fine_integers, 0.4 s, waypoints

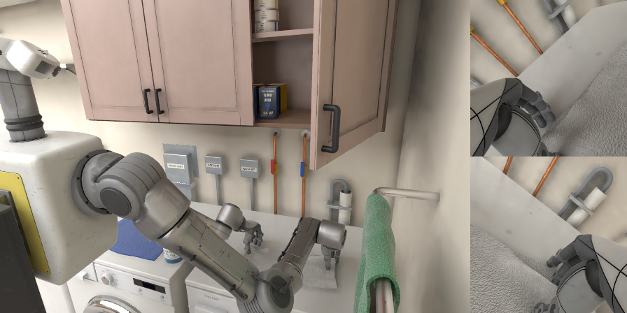R 619 -576 23, 6 0 -100, 100 0 6, 43, tips 15 28 134, 24 107 136, 7 67 135, -11 67 131. L 620 -284 23, 6 -1 -100, -97 22 -6, 45, tips 14 -20 135, 25 -81 135, 7 -82 135, -11 -82 131. Camera -328 -644 754, 87 38 -32, 39 -92 -5
61891,-57639,2298,21960,21857,601,4281,1488,2790,13370,2447,10722,13638,659,6662,13532,-1107,6698,13097,61992,-28363,2285,-19385,24266,-724,4478,1357,-2037,13451,2495,-8116,13520,668,-8154,13518,-1124,-8164,13115

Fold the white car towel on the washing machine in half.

61326,-57786,2122,21959,21860,619,3565,1524,3274,13442,2477,11197,13447,657,5841,13533,-1105,6053,13099,61997,-28417,2117,-19350,24257,-790,4438,1357,-2037,13352,2492,-8123,13517,671,-8174,13523,-1124,-8158,13118
